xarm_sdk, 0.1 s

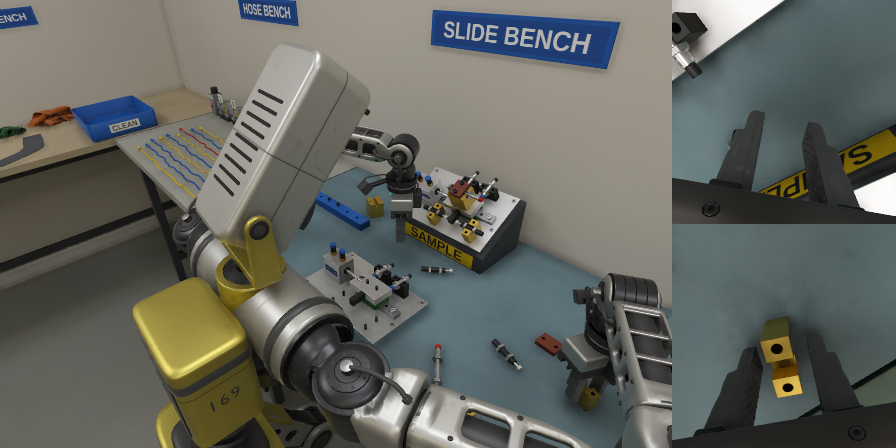R 417 -366 25, 0 1 -100, 90 -44 -1, 36. L 462 101 87, 0 0 -100, 71 71 0, 31. Base. Camera -136 -461 659, 49 67 -55, 78 -62 -6
right.set_servo_cartesian([417.1, -365.6, 25.2, -179.7, -0.3, 64.0])
right.set_gripper_position(275)
left.set_servo_cartesian([461.8, 101.1, 86.6, -180.0, -0.2, 135.1])
left.set_gripper_position(236)
base.move(0.0, 0.0, 0.0)

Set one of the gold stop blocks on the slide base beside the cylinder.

right.set_servo_cartesian([417.1, -365.5, 25.5, -179.7, -0.3, 64.0])
right.set_gripper_position(0)
left.set_servo_cartesian([461.9, 101.1, 86.6, -180.0, -0.2, 135.1])
